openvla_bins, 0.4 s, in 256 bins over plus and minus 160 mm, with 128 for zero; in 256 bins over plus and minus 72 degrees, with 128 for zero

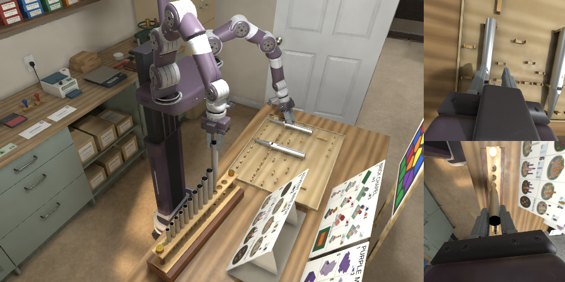R 11 15 1163, -2 82 58, 89 28 -35, 26. L 461 -124 1825, 38 86 35, -53 51 -68, 38. Base. Camera 1147, 0 -77 -63

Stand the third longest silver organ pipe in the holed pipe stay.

128 128 128 128 128 128 25 135 126 136 132 124 128 104 128 128 128
